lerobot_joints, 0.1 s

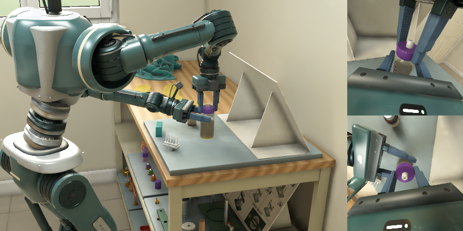R joints 107 29 -126 87 -72 65 163, 510 -171 134, -1 -1 -100, 92 -40 -1, 46. L joints 43 10 -74 77 9 -5 -144, 512 -175 103, 49 -86 -16, -87 -50 1, 53. Torso joints 425. Base. Camera -643 -1168 692, 65 67 -36, 72 -70 1
{"right_j1.pos": 106.5, "right_j2.pos": 28.7, "right_j3.pos": -126.1, "right_j4.pos": 87.0, "right_j5.pos": -72.1, "right_j6.pos": 64.8, "right_j7.pos": 163.1, "right_grip.pos": 42, "left_j1.pos": 42.7, "left_j2.pos": 9.7, "left_j3.pos": -73.9, "left_j4.pos": 77.4, "left_j5.pos": 8.7, "left_j6.pos": -4.6, "left_j7.pos": -144.4, "left_grip.pos": 48, "t1.pos": 425.4, "forward.pos": 0.0, "left.pos": 0.0, "turn_left.pos": 0.0}

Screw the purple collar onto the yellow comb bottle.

{"right_j1.pos": 106.7, "right_j2.pos": 28.8, "right_j3.pos": -126.2, "right_j4.pos": 87.3, "right_j5.pos": -72.4, "right_j6.pos": 64.5, "right_j7.pos": 163.8, "right_grip.pos": 37, "left_j1.pos": 42.2, "left_j2.pos": 9.6, "left_j3.pos": -73.4, "left_j4.pos": 77.7, "left_j5.pos": 8.5, "left_j6.pos": -5.3, "left_j7.pos": -144.4, "left_grip.pos": 44, "t1.pos": 425.4, "forward.pos": 0.0, "left.pos": -0.1, "turn_left.pos": 0.0}
